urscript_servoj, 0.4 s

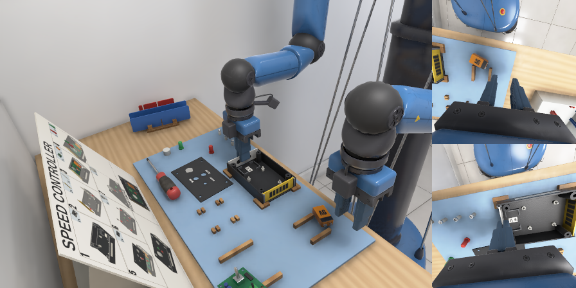R joints -18 -2 106 0 -104 18, 404 -111 46, 0 0 -100, 0 100 0, 1. L joints 0 -5 118 0 -113 0, 390 214 96, 0 0 -100, 0 100 0, 30. Torso joints 730. Camera 774 460 566, -37 -73 -57, -85 52 -10
servoj([-0.3124, -0.0381, 1.8488, 0.0019, -1.8101, 0.3158]) # right
rq_move(252) # right
servoj([-0.0049, -0.0950, 2.0665, 0.0002, -1.9703, 0.0017]) # left
rq_move(173) # left
set_torso([0.730])

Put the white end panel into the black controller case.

servoj([-0.3121, -0.0396, 1.8300, 0.0021, -1.7896, 0.3155]) # right
rq_move(255) # right
